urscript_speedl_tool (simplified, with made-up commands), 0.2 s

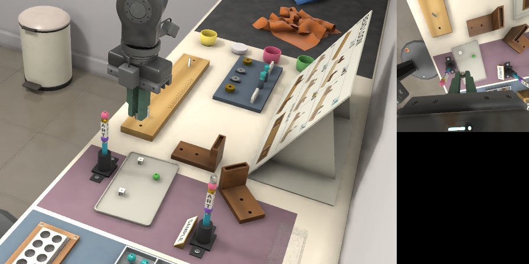R -52 588 816, 0 100 0, 87 0 -49, 11. Camera 1571, 7 61 79, 99 -11 0

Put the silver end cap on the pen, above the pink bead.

speedl(in_tool([-0.063, -0.122, -0.099, -0.02, 0.01, -0.54]), a=5)
rq_move(237)
